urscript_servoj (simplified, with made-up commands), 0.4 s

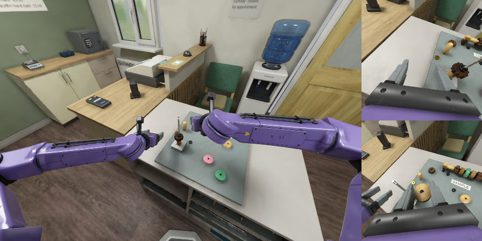R joints 112 40 82 124 33 83 55, 527 -43 244, 76 20 -61, 25 -97 0, 40. L joints 99 63 71 132 11 69 63, 538 164 128, 81 -14 -57, -17 -98 0, 67. Torso joints 744. Base. Camera 133 5 606, 73 5 -68, 6 -100 0
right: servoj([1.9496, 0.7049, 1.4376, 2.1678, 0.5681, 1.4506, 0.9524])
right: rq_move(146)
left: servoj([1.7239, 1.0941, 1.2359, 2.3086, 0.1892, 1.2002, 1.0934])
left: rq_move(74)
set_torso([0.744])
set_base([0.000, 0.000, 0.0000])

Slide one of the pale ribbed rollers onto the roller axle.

right: servoj([1.8783, 0.5481, 1.5571, 1.9426, 0.7633, 1.2396, 0.7163])
right: rq_move(252)
left: servoj([1.7256, 1.0927, 1.2365, 2.3097, 0.1909, 1.2020, 1.0918])
set_base([0.000, 0.000, 0.0004])
